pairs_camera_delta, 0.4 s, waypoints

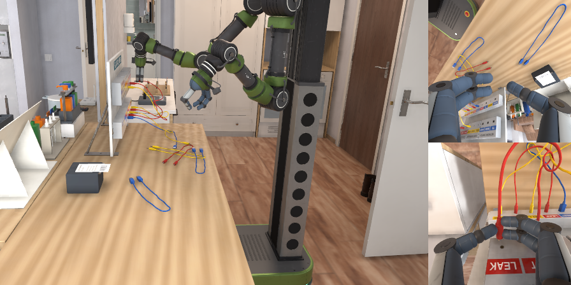R -411 -332 2151, -10 95 30, 18 31 -93, 5, tips 0 -12 128, 12 10 130, -12 10 130. L -78 -124 1429, -29 81 51, -67 20 -71, 21, tips 0 19 130, 12 -19 131, -12 -19 131. Base. Camera 1429, 5 -95 -31

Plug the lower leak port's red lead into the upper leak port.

R: position x=+0 y=-1 z=-2 rotation rx=+0.0 ry=+0.0 rz=+0.1 grip=-5 thumb thumb_x=+0 thumb_y=+7 thumb_z=-4 index index_x=+0 index_y=-6 index_z=-3 middle middle_x=+0 middle_y=-6 middle_z=-3 | L: position x=+0 y=+0 z=+0 rotation rx=-0.4 ry=-0.6 rz=-0.2 grip=-1 thumb thumb_x=+0 thumb_y=+0 thumb_z=+0 index index_x=+0 index_y=+0 index_z=+0 middle middle_x=+0 middle_y=+0 middle_z=+0 | base forward=+0 left=+0 turn_left=+0.0
